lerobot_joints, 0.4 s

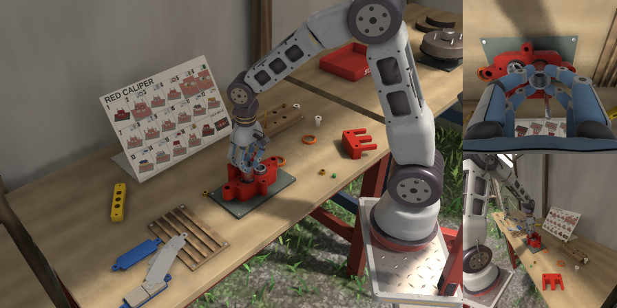R joints 16 16 118 0 46 -64, 739 -125 942, 0 0 -100, 66 75 0, 13, tips 19 -14 145, 18 15 145, -18 14 145, -18 -15 146. Torso joints 347. Base. Camera 626 873 1752, 12 -78 -61, -99 -12 -5
{"j1.pos": 15.9, "j2.pos": 15.8, "j3.pos": 118.0, "j4.pos": -0.1, "j5.pos": 46.0, "j6.pos": -64.2, "grip.pos": 10, "thumb_x.pos": 19.1, "thumb_y.pos": -14.3, "thumb_z.pos": 145.1, "index_x.pos": 18.4, "index_y.pos": 14.7, "index_z.pos": 145.4, "middle_x.pos": -18.4, "middle_y.pos": 14.3, "middle_z.pos": 145.2, "ring_x.pos": -18.4, "ring_y.pos": -14.6, "ring_z.pos": 145.6, "t1.pos": 347.1, "forward.pos": 0.0, "left.pos": 0.0, "turn_left.pos": 0.0}

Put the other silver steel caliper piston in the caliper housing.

{"j1.pos": 15.9, "j2.pos": 16.6, "j3.pos": 118.6, "j4.pos": -0.1, "j5.pos": 44.7, "j6.pos": -64.2, "grip.pos": 0, "thumb_x.pos": 18.1, "thumb_y.pos": 2.6, "thumb_z.pos": 137.3, "index_x.pos": 18.4, "index_y.pos": -12.2, "index_z.pos": 131.4, "middle_x.pos": -18.4, "middle_y.pos": -11.6, "middle_z.pos": 132.2, "ring_x.pos": -18.4, "ring_y.pos": 13.4, "ring_z.pos": 130.7, "t1.pos": 347.1, "forward.pos": 0.0, "left.pos": 0.0, "turn_left.pos": 0.0}
